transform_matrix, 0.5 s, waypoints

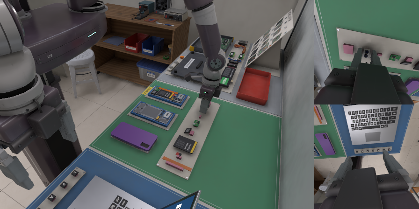R 299 -285 1066, 0 0 -100, 0 -100 0, 94. L 515 258 828, 0 0 -100, -10 -100 0, 30. Base. Camera 550 -417 1362, -27 73 -63, 93 37 2
right matrix: 1.000 0.000 -0.002 0.299 0.000 -1.000 0.001 -0.285 -0.002 -0.001 -1.000 1.066; gripper: 0.094
left matrix: 0.995 -0.097 -0.002 0.515 -0.097 -0.995 -0.001 0.258 -0.002 0.001 -1.000 0.828; gripper: 0.030
base: 0.000 0.000 0.000

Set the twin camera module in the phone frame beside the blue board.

right matrix: 1.000 0.000 -0.002 0.299 0.000 -1.000 0.002 -0.285 -0.002 -0.002 -1.000 1.066
left matrix: 0.995 -0.097 -0.001 0.515 -0.097 -0.995 0.000 0.258 -0.001 0.000 -1.000 0.828; gripper: 0.014
